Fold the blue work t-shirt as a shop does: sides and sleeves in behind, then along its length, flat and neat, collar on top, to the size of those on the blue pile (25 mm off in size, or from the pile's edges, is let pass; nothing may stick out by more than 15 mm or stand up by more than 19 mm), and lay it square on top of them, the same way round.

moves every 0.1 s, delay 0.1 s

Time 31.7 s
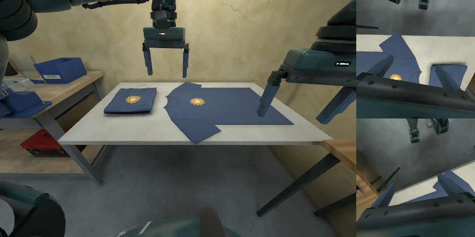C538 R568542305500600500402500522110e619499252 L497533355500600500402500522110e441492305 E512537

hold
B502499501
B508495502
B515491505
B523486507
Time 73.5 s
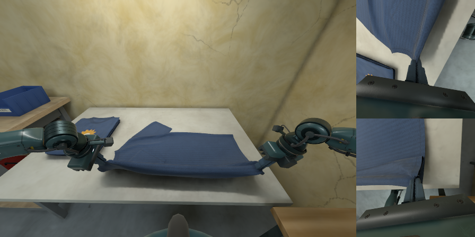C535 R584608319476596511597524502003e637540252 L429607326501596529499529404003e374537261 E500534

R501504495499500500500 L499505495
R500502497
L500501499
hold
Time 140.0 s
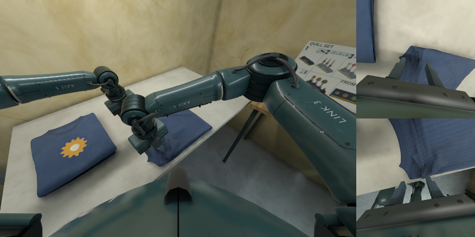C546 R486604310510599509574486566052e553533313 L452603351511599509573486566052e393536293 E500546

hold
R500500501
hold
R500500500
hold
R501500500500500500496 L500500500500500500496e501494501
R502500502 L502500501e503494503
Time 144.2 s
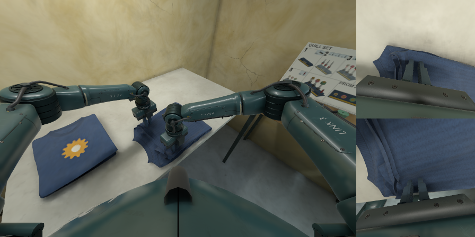C546 R502627324499600499574501567014e572548313 L465626361499600499574502567013e418547309 E500546

hold
hold
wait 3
R500501500500500500503
hold
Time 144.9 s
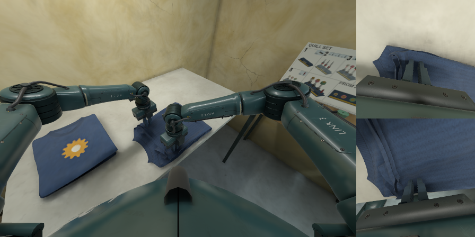C546 R502627324499600499574501567012e572548313 L465626361499600499574502567013e418547309 E500546

hold
R500500500500500500497
hold
R500501500 L500501500
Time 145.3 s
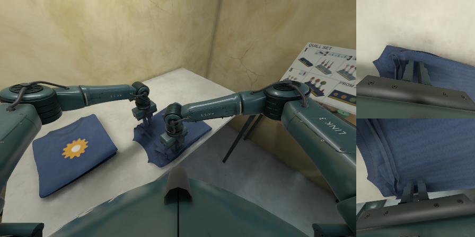C546 R502627324499600499574501567011e572548313 L465626361499600499574502567013e418547309 E500546

R500503500 L500503500
hold
hold
hold
R500502500499500500503
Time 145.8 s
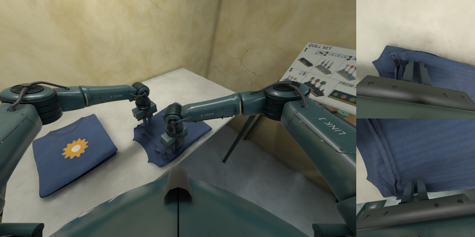C546 R502628324499600499574501567011e572549313 L465627361499600499574502567013e418548309 E500546

hold
hold
R500501500500500500497
R500502500
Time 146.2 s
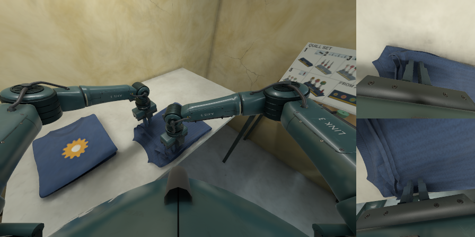C546 R502628324499600499574502567012e572549313 L465627361499600499574502567013e418548309 E500546

R500503500 L500503500
R500504500
L500503500
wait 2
R500503500500500500503
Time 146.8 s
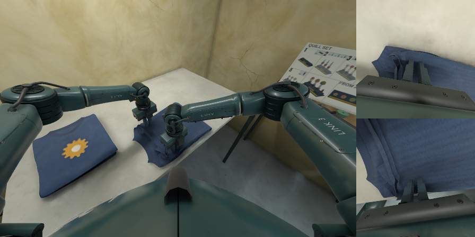C546 R502628324499600499574501567011e572549313 L465627361499600499574501567013e418548309 E500546

hold
hold
R500503500500500500497
hold
R500503500500500500493
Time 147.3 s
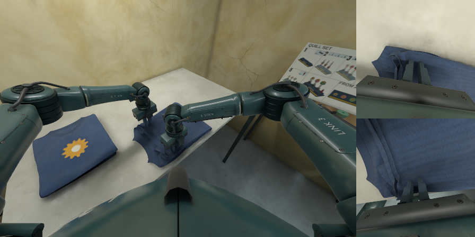C546 R502628324499600499575501567011e572549313 L465627361499600499574501567013e418548309 E500546

hold
R500503500499500500510
hold
hold
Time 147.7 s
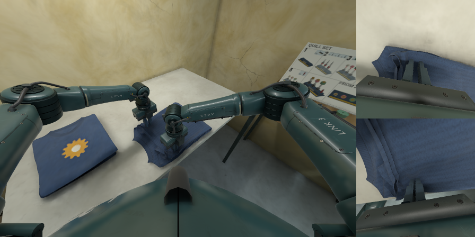C546 R502628324499600499575501567011e572549313 L465627361499600499574502567013e418548309 E500546

hold
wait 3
R500503499500500500506 L499503499500500500505
R499503498500500500511 L498503498500500500510
R498503498 L498503498
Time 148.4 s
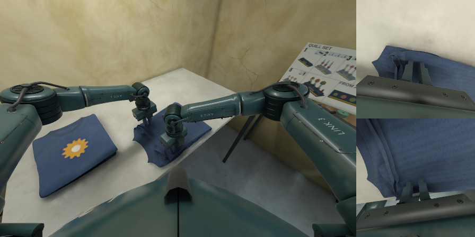C546 R501628324499600499575501567023e572549313 L465627361499600499574501567022e417548309 E500546

R498503498500500500506 L497503498499500500505
R498503498 L497503497
R499503498500500500505 L497503497500500501506
R498503498 L497503498
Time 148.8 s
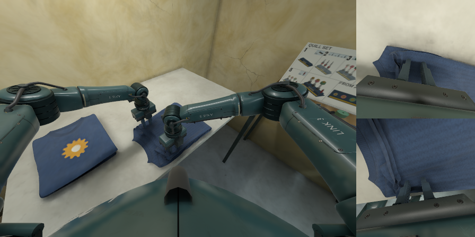C546 R500628323499600499575501567033e571549313 L464627360499600499574501567032e416548308 E500546

R498504498499500500506 L497503498499500500505
R498504498 L497503498499500500500
R499503498500500500505 L497503498500500500504
R498503498 L496503498
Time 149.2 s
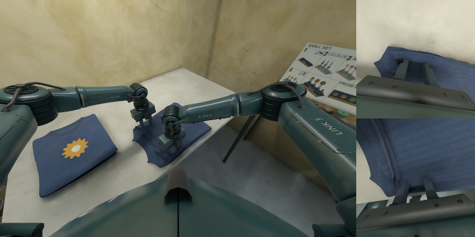C546 R499628322498600499575502567043e570549313 L463627359499600500574501567040e415547308 E500546

R499504498500500500506 L497503498499500501505
R498504498 L497503498
R499503498499500499505 L497503498500500500505
R498503498 L497503497
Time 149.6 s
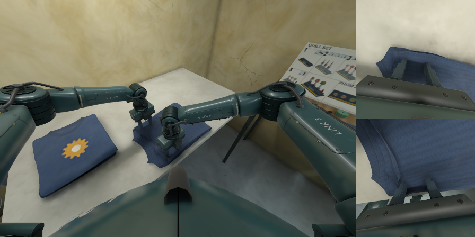C546 R498628321499600499574502567052e569549313 L462627359499600499574501567049e414547307 E500546

R498504498500500500506 L497503498500500500505
R498504498 L497503498
R499503498500500500505 L497503498499500501505
R498503498 L497503498
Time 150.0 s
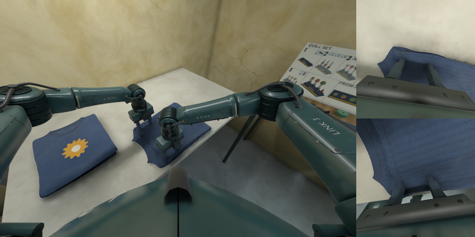C546 R497628321499600500574501567062e569549313 L461627358499600499574501567059e413547307 E500546

R499504498499500500506 L497503498499500500505
R498504498 L497503498
R499503499 L497503498
R499503499
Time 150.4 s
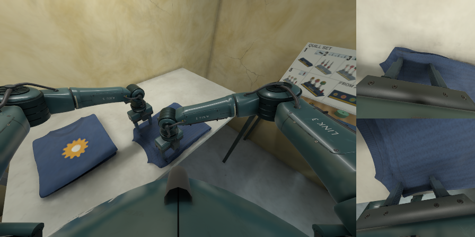C546 R497628320499600499574502567068e568549313 L461627357499600499574501567064e412547306 E500546

L498503499500500501500
R500504499
hold
R500503499
R500501499 L499500499
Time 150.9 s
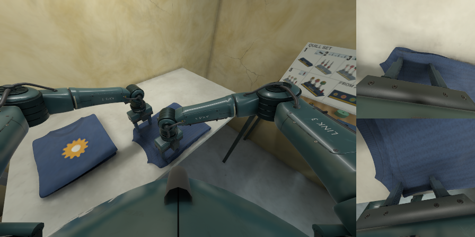C546 R497628320499600499574501567068e568549313 L460627357499600500574501567064e411547306 E500546

R500497499500500500497 L499497499499500500497
R500493500 L499493500
R499489500500500499500 L499488500501500500500
R498484498501500499500 L498484499501500499500
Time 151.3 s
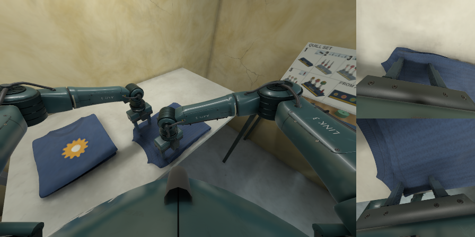C546 R497625319499600499574501567065e568547313 L460624357499600499574501567061e410545305 E500546

R497482496502500498497 L497482498501500498500
R494484494502500498500 L496484496502500498500
R490486492502500498500 L494487495502500498500
R488489490502500497500 L492489495502500498500
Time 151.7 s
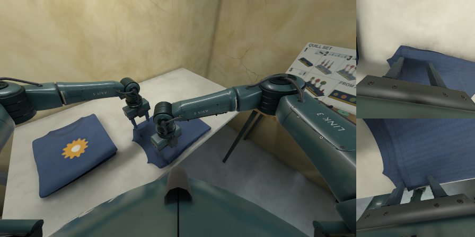C546 R494618317502600502574497567062e565543314 L459617355502600502574498567061e405542302 E500546

R487492489502500497500 L492491495502500497497
R488494491502500498500 L492494494502500497500
R490496492501500498497e492498500 L493497495502500498500e490495492
R493498494501500499497e489497500 L495498496
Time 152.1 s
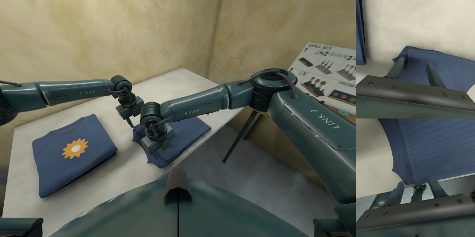C546 R489614313505600505574493567062e558541314 L455614353506600505574492567058e399540298 E500546

R495499496501500499500 L497498498
R497500497 L498500499500500500500
hold
hold
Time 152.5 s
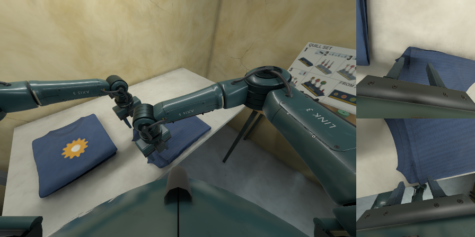C546 R487614311507600506574491566059e555540314 L454613352506600506574491567058e398539297 E500546

hold
R499503499500500500504 L498503498501500499500
R499507497500500500508 L495507496501500499495
R499512495501500499500 L493512494501500499500
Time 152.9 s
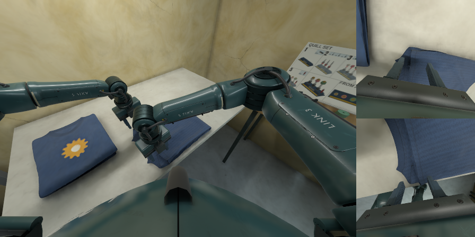C546 R487615311507600506574491566067e555541314 L453614351507600507574490567055e397540296 E500546

R499517495 L493516495502500498500
R499519497501500499500 L494519497502500498500
R500519499 L497520498
R500516499 L499516499501500499500
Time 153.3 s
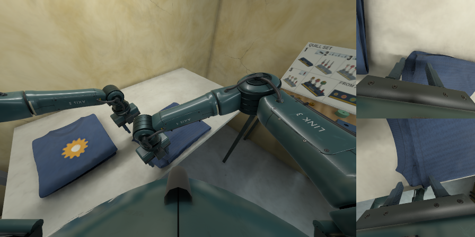C546 R486623309508599507574489566067e552545313 L450622350509599509574487566053e395543294 E500546

R500512500 L500512499
R500506500 L499506499
hold
hold
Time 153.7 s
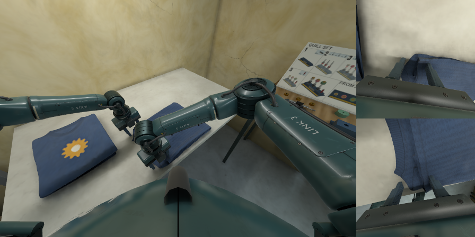C546 R486626309508599507574489566067e552547313 L450626349510599509574486566053e394545294 E500546

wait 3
R500505500 L500505501
R500509500 L500509500
R499507500 L500507500
L500503500
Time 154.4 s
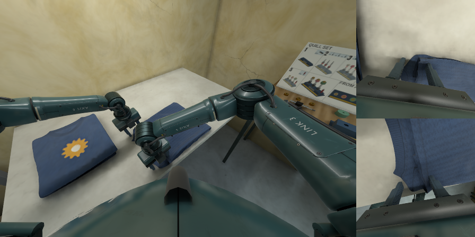C546 R486628309508599507574489566067e551548313 L450628349510599510574486566053e395546294 E500546

hold
hold
R500502500
hold
hold
R500503500 L500503500
R500504500 L500504500
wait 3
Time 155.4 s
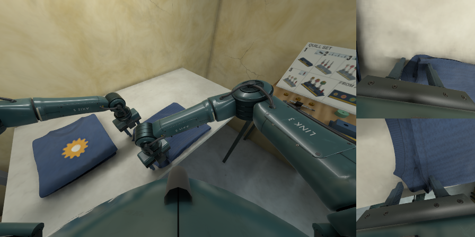C546 R486629309508599508574489566067e551548313 L450628350510599510574486566053e395546294 E500546

hold
R501504501500500499493 L500504500500500499494
R502504502501500499487 L501504501500500499489
R503504503501500499500 L502504502501500499500
R504504504501500499490 L501503501501500500493
R504503504501500498500 L501503501500500499500
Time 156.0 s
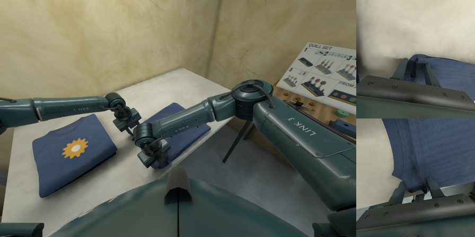C546 R487629310510599509574487566050e551548313 L451628350512599511573484566038e395546294 E500546

R503503503501500499490 L501504501500500499495
R503503503501500499500 L501504501
R503503502500500499493 L501504500500500500494
R503504502500500499500 L501504501500500499500
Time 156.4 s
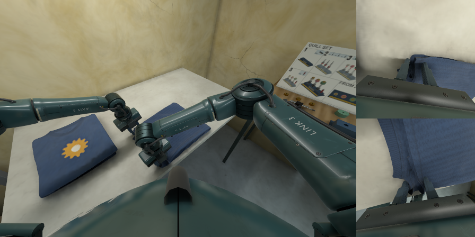C546 R488628311512599511573484566035e551547313 L452628351513598512573482566027e395547294 E500546

R502504502500500499493 L501504501500500499494
R503503502501500499500 L501504501
R502504502500500499493 L501504501500500500495
R503504502500500499500 L501504501500500499500
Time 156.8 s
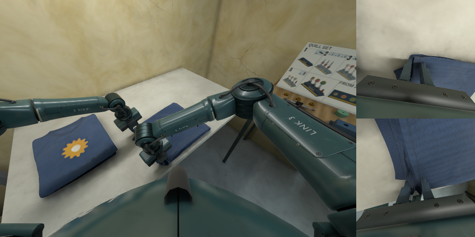C546 R489628312513598513573481566023e550546313 L452627352515598514573480565017e395547294 E500546

R503504502501500499492 L501504501500500499494
R503504503 L502504501
R503504503500500499493 L501505501500500500497
R504504503501500498500 L501504501501500499500
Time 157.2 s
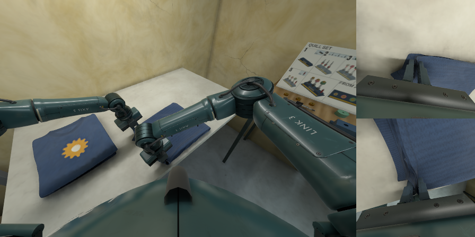C546 R490628313515598514573479566010e550546313 L453627353516598515573478565008e395547294 E500546

R504505503501500498495 L502504501
R504505503501501499495 L502504501500500499500
R504505503500501499500 L502504502
R503505502500500499500 L501504501500500500500
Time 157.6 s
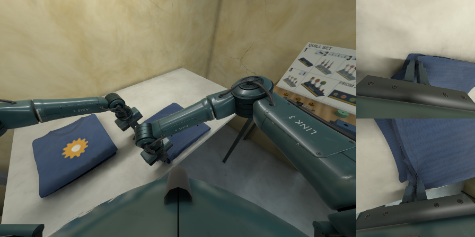C546 R491628314516597516573477565008e550546313 L454627353518597516572476565008e395548294 E500546

R502505502
hold
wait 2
R502502501 L501501500
R502499501 L501498500
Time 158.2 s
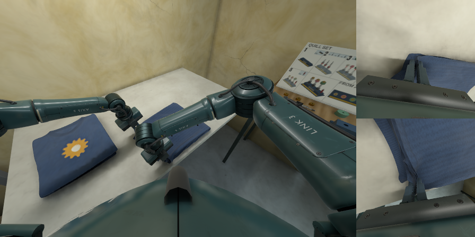C546 R491628314517597516572477565007e550545313 L454627353518597516572476565007e395547294 E500546

R502494502 L501493501
R502490501 L501489502
R502488501 L501487501500500500495
R501488501 L501487501
